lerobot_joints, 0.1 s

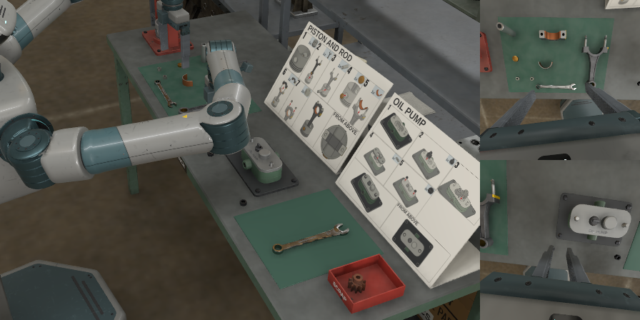R joints 105 35 -98 101 -79 89 -105, 606 -170 885, 1 0 -100, -17 -99 0, 34. L joints 104 33 -88 86 101 -100 54, 659 196 954, 0 0 -100, 0 -100 0, 128. Torso joints 543. Base. Camera -193 -1442 1958, 45 65 -61, 84 -55 2
{"right_j1.pos": 104.8, "right_j2.pos": 35.3, "right_j3.pos": -97.7, "right_j4.pos": 101.1, "right_j5.pos": -78.7, "right_j6.pos": 88.6, "right_j7.pos": -105.2, "right_grip.pos": 26, "left_j1.pos": 104.0, "left_j2.pos": 33.0, "left_j3.pos": -88.3, "left_j4.pos": 86.1, "left_j5.pos": 101.1, "left_j6.pos": -100.0, "left_j7.pos": 54.3, "left_grip.pos": 100, "t1.pos": 543.3, "forward.pos": 0.0, "left.pos": 0.0, "turn_left.pos": 0.0}

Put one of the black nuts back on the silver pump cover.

{"right_j1.pos": 102.2, "right_j2.pos": 33.6, "right_j3.pos": -96.8, "right_j4.pos": 104.1, "right_j5.pos": -80.3, "right_j6.pos": 87.6, "right_j7.pos": -121.5, "right_grip.pos": 26, "left_j1.pos": 104.0, "left_j2.pos": 33.0, "left_j3.pos": -88.4, "left_j4.pos": 86.2, "left_j5.pos": 101.0, "left_j6.pos": -99.9, "left_j7.pos": 54.4, "left_grip.pos": 100, "t1.pos": 544.0, "forward.pos": 0.0, "left.pos": 0.0, "turn_left.pos": 0.0}
